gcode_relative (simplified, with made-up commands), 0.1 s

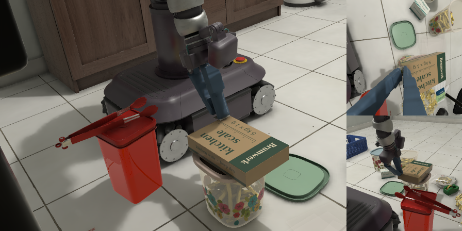R 146 384 230, 0 37 -93, 1 93 37, 8. Camera 682 1048 729, -44 -75 -50, -81 57 -13

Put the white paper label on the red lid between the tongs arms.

G91 G1 X0.8 Y2.1 Z0.0 A0.0 B0.0 C0.0 S8.9
